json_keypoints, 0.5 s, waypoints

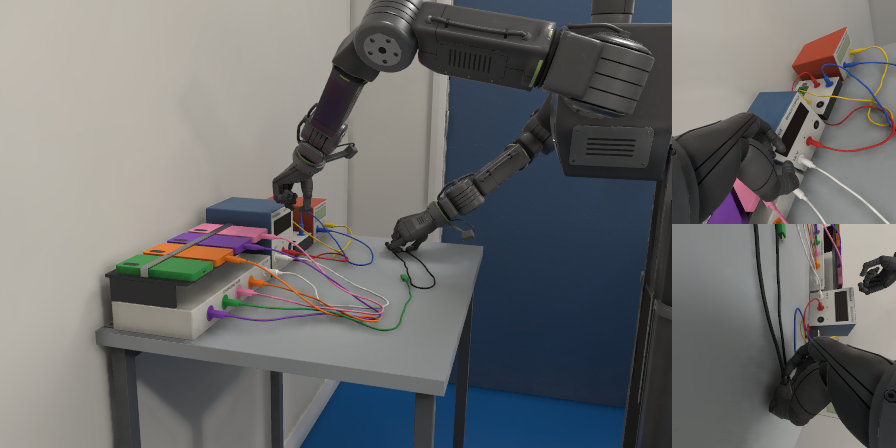R 436 -294 821, 45 -42 -79, 71 71 3, 6, tips 14 26 90, 15 53 92, 6 36 62, -9 34 55, -18 33 50. L 611 -34 960, 0 0 -100, -86 51 0, 7, tips 15 -26 90, 15 -53 92, 5 -37 62, -8 -34 55, -18 -33 50. Base. Camera 178 1184 1255, 27 -93 -24, -96 -28 1
{"right": {"points": [381.7, -244.0, 915.8, 426.7, -303.4, 820.8, 445.4, -284.7, 821.7], "thumb": [14.3, 25.7, 89.9], "index": [14.7, 53.1, 91.8], "middle": [5.6, 36.4, 62.3], "ring": [-8.5, 34.1, 55.2], "little": [-18.3, 33.2, 49.6]}, "left": {"points": [610.3, -34.4, 1080.2, 599.1, -27.7, 960.2, 622.0, -41.2, 960.3], "thumb": [14.6, -25.7, 90.5], "index": [14.7, -53.0, 91.8], "middle": [5.2, -36.6, 62.0], "ring": [-8.1, -34.2, 55.3], "little": [-18.1, -33.1, 50.1]}, "base": [0.0, 0.0, 0.000]}

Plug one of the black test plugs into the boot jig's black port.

{"right": {"points": [381.9, -244.2, 914.0, 429.1, -301.3, 819.0, 443.2, -287.1, 819.7], "thumb": [15.2, 29.8, 90.9], "index": [15.7, 48.1, 91.7], "middle": [5.6, 36.5, 62.0], "ring": [-8.5, 34.1, 55.3], "little": [-18.2, 33.2, 49.3]}, "left": {"points": [610.0, -34.4, 1080.7, 598.8, -27.9, 960.6, 622.1, -41.6, 960.8], "thumb": [14.5, -25.8, 90.4], "index": [14.2, -54.5, 91.9], "middle": [5.1, -36.7, 62.3], "ring": [-8.1, -34.2, 55.4], "little": [-18.0, -33.2, 50.2]}, "base": [-0.1, 0.5, 0.000]}
